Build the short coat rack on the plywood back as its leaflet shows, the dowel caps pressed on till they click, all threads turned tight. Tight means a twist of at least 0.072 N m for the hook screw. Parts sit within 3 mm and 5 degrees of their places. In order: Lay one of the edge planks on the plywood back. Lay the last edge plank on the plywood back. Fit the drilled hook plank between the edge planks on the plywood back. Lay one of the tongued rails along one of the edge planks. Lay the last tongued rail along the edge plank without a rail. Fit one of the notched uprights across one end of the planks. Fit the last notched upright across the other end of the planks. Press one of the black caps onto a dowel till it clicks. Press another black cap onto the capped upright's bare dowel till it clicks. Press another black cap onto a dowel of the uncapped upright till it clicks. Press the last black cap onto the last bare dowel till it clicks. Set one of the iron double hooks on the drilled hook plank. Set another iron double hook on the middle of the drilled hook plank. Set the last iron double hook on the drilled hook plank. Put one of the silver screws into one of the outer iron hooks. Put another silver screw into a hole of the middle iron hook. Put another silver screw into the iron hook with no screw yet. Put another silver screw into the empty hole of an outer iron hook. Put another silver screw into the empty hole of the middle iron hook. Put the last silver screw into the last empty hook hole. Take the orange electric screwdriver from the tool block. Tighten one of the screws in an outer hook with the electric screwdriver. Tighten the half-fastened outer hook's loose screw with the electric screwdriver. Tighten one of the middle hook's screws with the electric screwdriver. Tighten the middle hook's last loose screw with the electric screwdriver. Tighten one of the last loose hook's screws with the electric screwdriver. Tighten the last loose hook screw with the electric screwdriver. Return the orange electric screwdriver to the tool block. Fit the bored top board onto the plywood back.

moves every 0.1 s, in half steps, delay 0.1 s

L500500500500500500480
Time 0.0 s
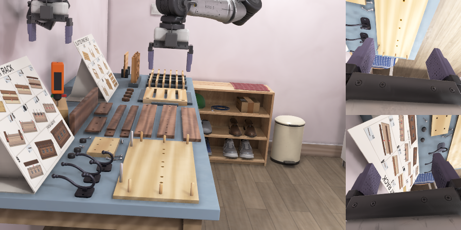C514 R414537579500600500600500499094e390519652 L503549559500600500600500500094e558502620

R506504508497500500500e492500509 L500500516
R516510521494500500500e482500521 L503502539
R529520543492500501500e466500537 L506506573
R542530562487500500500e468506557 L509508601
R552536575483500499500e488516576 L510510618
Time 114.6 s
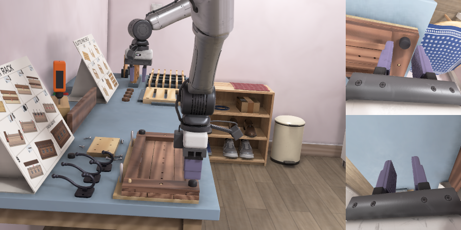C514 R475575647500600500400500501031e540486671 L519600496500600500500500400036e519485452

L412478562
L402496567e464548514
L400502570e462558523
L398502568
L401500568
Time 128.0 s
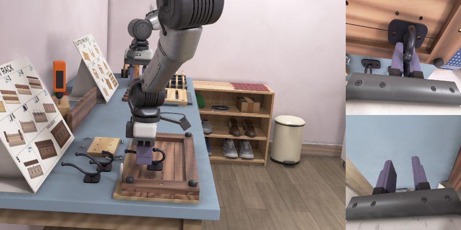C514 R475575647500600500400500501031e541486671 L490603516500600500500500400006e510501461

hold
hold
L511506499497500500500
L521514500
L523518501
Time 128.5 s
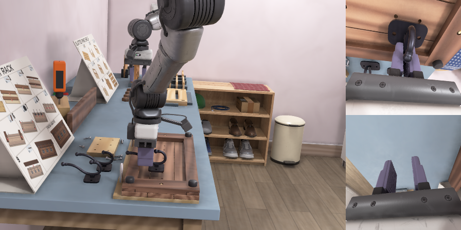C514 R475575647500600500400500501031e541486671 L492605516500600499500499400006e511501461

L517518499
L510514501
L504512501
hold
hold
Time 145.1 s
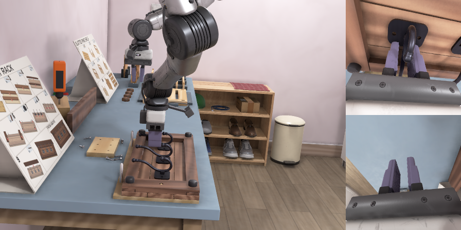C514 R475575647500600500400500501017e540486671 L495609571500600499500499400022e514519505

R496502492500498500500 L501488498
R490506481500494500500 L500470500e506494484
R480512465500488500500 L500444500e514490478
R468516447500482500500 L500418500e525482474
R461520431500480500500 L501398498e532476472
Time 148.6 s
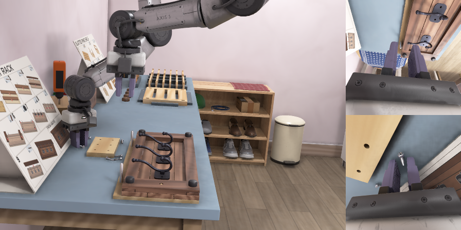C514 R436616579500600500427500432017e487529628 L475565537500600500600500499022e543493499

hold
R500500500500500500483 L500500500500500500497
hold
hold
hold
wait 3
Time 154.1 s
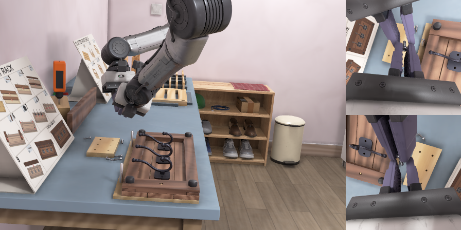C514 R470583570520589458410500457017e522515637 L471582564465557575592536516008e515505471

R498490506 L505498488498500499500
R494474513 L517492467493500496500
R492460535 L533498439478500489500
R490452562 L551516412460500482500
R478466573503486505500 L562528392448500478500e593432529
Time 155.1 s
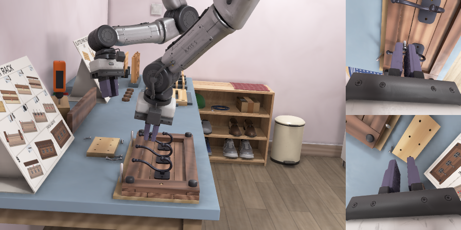C514 R457579588520594473434493426017e511519653 L495589522490597523599510501008e542484479

R446534520513444522500 L540540424462500483500e509510533
R445534519512444520500 L520546464481500492500e497524526
R445534519512444520500 L506538490e490526518
R445534519512444520500 L498516499498500499500e494512508
R455544517511450517500 Le499502502
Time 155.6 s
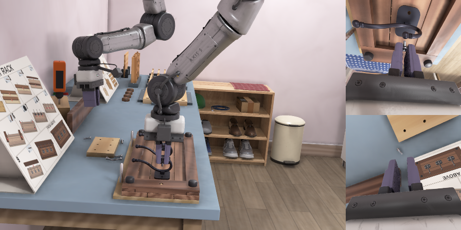C514 R442588594509599493484495401017e490525659 L502599509500600501600500499008e544486487

R461560512508462515500 L502500501
R475562508505476509500
R490554502502490504500
R500536500
hold
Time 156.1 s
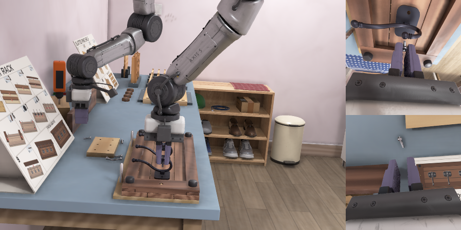C514 R435603596500600500510500400017e479527658 L502599509500600500600500499008e544486488

R500502500
hold
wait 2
L500502500
L500508500
L499510502499500502500
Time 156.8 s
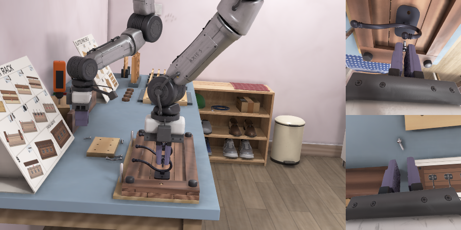C514 R435604596500600500509500400017e479527658 L502600509500600500600500499008e544486488

L499510502
L500512500
L501512498
L500510500
L500510500
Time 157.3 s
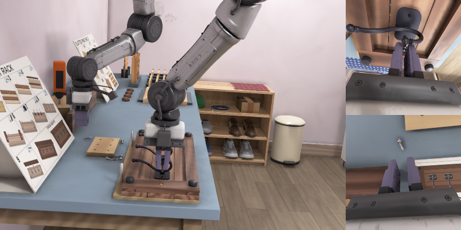C514 R435604596500600500509500400017e479527658 L502603509500600500600500499008e543488489

L500512500
L500512500
L500512500
L500510500
L500510500
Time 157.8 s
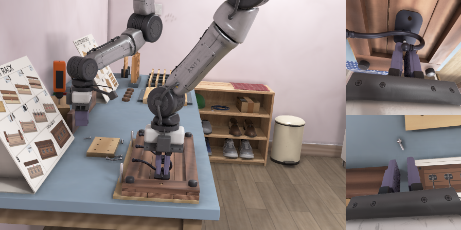C514 R435604596500600500509500400017e479527658 L502606509500600500600500499008e542490490

L500512500
L500512500
L500510500
L500510500
L500508500e494506498
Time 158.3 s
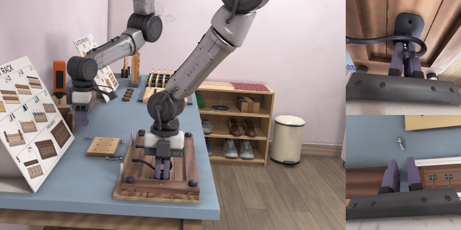C514 R435604596500600500509500400017e479527658 L502609509500600500600500499008e541493491

Le497502497
hold
hold
L500500500500500500510
hold
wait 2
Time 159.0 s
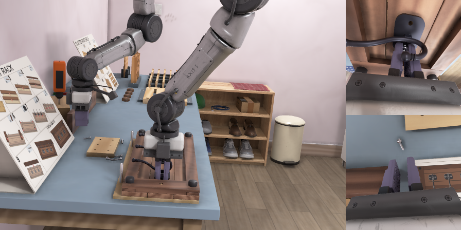C514 R435604596500600500509500400017e479527658 L502610509500600500600500499010e540493491

R500504500 L500496500
R502524501500502500500 L500480500
R502544501500504500500 L498458499
R501546498e489506485 L501432498e528454482
R498538499 L501414498e532440477
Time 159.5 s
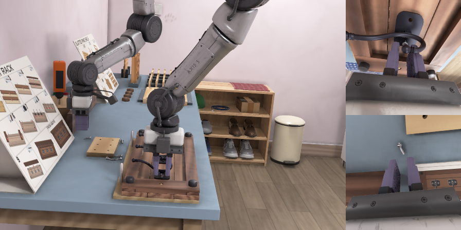C514 R435609596500600500508500400017e478527656 L502605509500600500600500499018e542490490

R498526499 L500420500e526444478
R500514500 L499432502e496458434
R500510500 L499438502e462468387
R498508499 L498426499e437466364
L500406500e418462361
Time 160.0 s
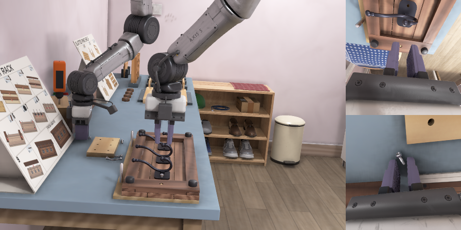C514 R435616596500600500507500400017e476528653 L502584509500600500600500499018e544477474

L486410517500500500500e432478404
L458434543e468516476
L436464569e494554529
L425488580e498582558
L422498581e494592573
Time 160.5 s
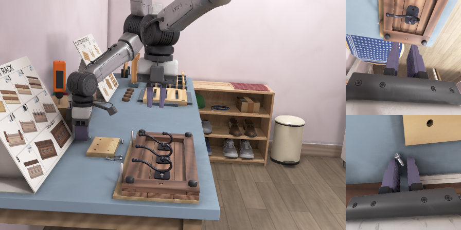C514 R435616596500600500508500400017e476528653 L494565517499600499600501499018e531477458

L426500576e488590576
L438500565e483576567
L454500548
L472500527
hold
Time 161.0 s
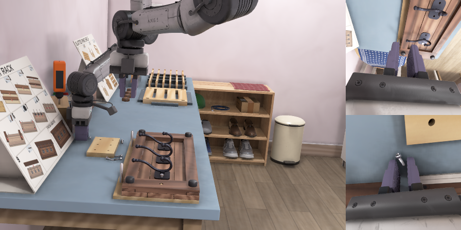C514 R435616596500600500507500400017e476528653 L476565536500600499600500499018e528498476

L499500502
hold
hold
R500500500500500500483 L500500500501500498503
hold
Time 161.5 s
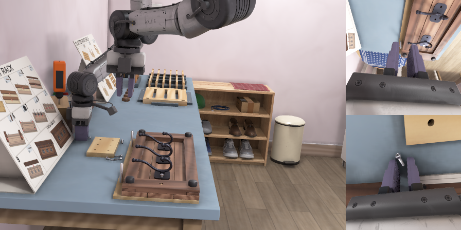C514 R435616596500600500507500400017e476528653 L475565537500600500600500499018e528500478

hold
hold
hold
hold
R500488500
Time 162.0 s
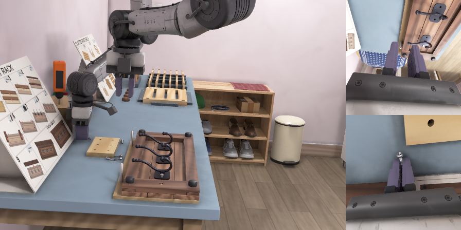C514 R435616596500600500508500400003e476528653 L475565537500600500600500499021e527500478

R500468500
R511450493496506492500
R528438479492516478500
R546440463490526465500
R560452451486532454500
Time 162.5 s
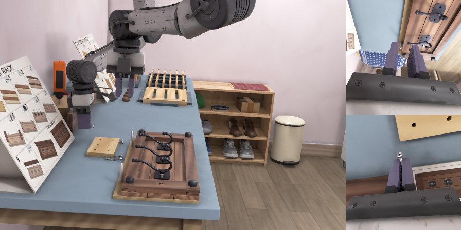C514 R439604593511599496499496400003e479527655 L475565537500600500600500499021e527500478

R566464446483536449500 L502502507503500505500
R566466446483538449500 L502504525510500513500
R566464446484536447500 L504508548517500520500
R565464445484536447500 L505512569527498530500e520488514
R562464445483536449500 L504518579530498536500e520490517
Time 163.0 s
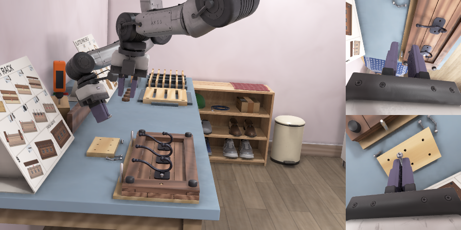C514 R457594579550582471462491408003e488528647 L475566545488599510599512500021e530499479

R561464446483536452500 L503526578527500533500
R549470457487530460500 L495532561522502524500
R534478469490522471500 L492534535511502512500
R520486480494512482500 L488526514503500505500
R508494494496504492500 L493512505
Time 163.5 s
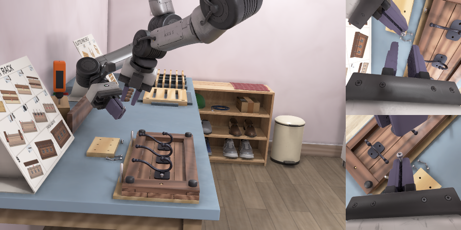C514 R470586567564555447436499423003e498526638 L474574560468591527595532504021e533499486

R501500498
R498502499500500500500
hold
R500500500
hold
L499506502
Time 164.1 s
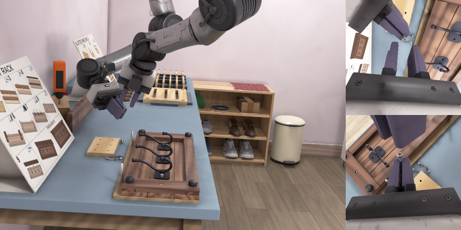C514 R470586566565553445436500424003e499526637 L474575560467591527594533504021e532500487

L495516503
L492522506
L492520506e486514504
L493518505
L495516503
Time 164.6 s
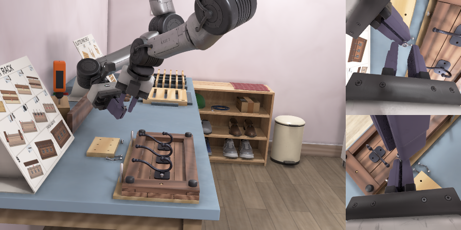C514 R470586566565553446436500424003e499526637 L472579562467591527594533504021e530503488

L496512505
hold
hold
hold
L500500500500500500479
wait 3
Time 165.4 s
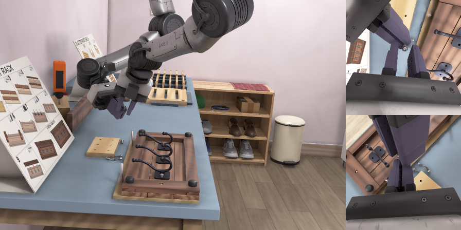C514 R470586566565553446436500424003e499526637 L472581562467591527594533504021e529504489

hold
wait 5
R500500500500500500513
hold
hold
hold
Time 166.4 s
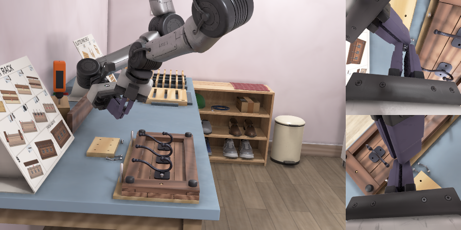C514 R470586566565553445436500424003e499526637 L472581562467591527594533504008e529504489

hold
hold
R492494506 L508496494500500497500
R480484517502500501500e492502519 L523488482497500495500
R473482532511500512500 L544498464491500489500
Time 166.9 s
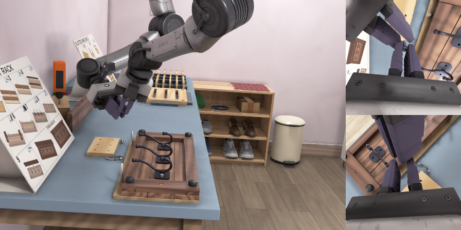C514 R469585567565553446436500424016e499526637 L472581562468591527595532504008e529504489

R474486543524500528500 L567522442483500480500e515472473
R477490549533500538500 L586538426476500472500e512474473
R477494549538500545500 L592542421473500470500e511476478
R476496550541500548500 L586544429476500472500e507486485
R478494552541500548500 L574550440479500475500e501496493
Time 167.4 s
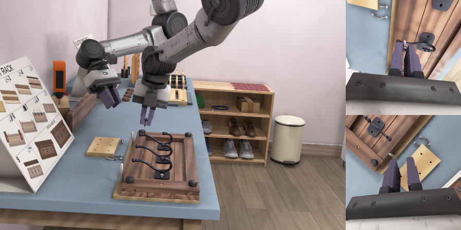C514 R462582578546580461435500424016e502524647 L491587546487598511599513500008e533497482

R476492550540500546500 L549550457486500483500
R477490549536500544500 L521546481494500492500
R481492541530500539500 L507534495
R487494531524500528500
R493496518514500517500 L500502500
